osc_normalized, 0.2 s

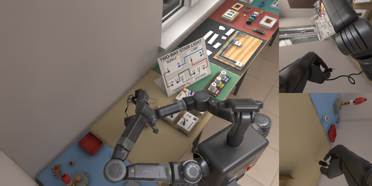R 535 257 84, 71 -10 -70, -2 99 -16, 12, tips 15 28 125, 15 67 125, 7 44 74, -10 40 66, -21 39 60. L 519 221 319, 76 30 -58, -38 93 0, 1, tips 16 -35 124, 16 -57 125, 7 -45 63, -10 -43 56, -22 -42 51. Base. Camera -217 588 1379, 55 -30 -78, -51 -86 -3

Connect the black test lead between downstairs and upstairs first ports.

[0.000, 0.000, 0.000, 0.000, 0.000, 0.000, 0.90, 0.000, 0.006, 0.000, 0.000, -0.010, 0.001, 0.000, 0.000, 0.000, 0.000, 0.000, 0.000, 0.000, 0.000, 0.000, 0.000, 0.000, 0.000, 0.000, 0.000, 0.000, 1.00, 0.000, 0.000, 0.000, 0.000, 0.000, 0.000, 0.000, 0.000, 0.000, 0.000, 0.000, 0.000, 0.000, 0.000, 0.000, 0.000, 0.000, 0.000]
